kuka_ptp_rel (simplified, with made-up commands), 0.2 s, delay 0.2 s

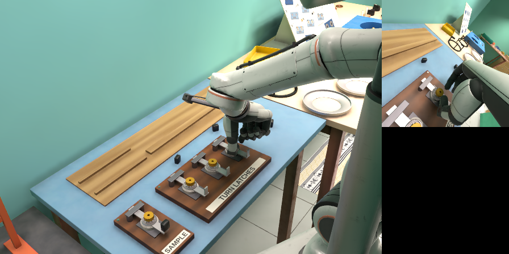R joints -18 -12 137 -63 63 83, 460 3 42, -1 0 -100, 58 -82 0, 8, tips 24 45 154, 25 88 156, 9 62 105, -14 57 94, -30 56 85. Torso joints 359. Base. Camera -288 490 736, 75 -34 -57, -44 -90 -4

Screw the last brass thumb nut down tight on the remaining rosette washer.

PTP_REL {A1 -0.52, A2 2.36, A3 -2.11, A4 -0.10, A5 0.17, A6 0.54}
GRIP(7.6)
